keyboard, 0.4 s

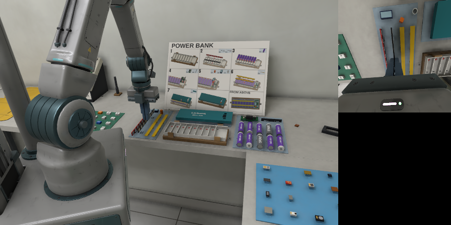R -127 462 881, 0 100 0, 95 0 -30, 2. Base. Camera 501, -4 46 89, 100 8 0

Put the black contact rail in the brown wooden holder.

> d39 r21 s31 e22 x2
